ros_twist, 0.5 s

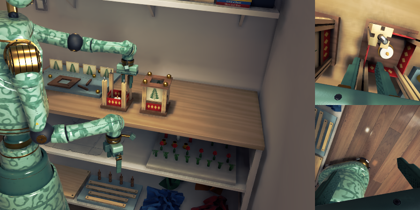R 371 -297 721, 0 0 -100, 0 -100 0, 110. L 592 90 908, -1 0 -100, -78 63 0, 30. Base. Camera -17 -1366 1625, 43 77 -47, 89 -46 6

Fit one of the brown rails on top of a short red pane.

right_twist: {linear: {x: 0.000, y: 0.000, z: 0.000}, angular: {x: 0.00, y: 0.00, z: 0.00}}
right_gripper: {position: 0.110}
left_twist: {linear: {x: -0.035, y: 0.091, z: 0.163}, angular: {x: 0.00, y: -0.01, z: 0.02}}
left_gripper: {position: 0.030}
cmd_vel: {linear: {x: 0.000, y: 0.000}, angular: {z: 0.000}}
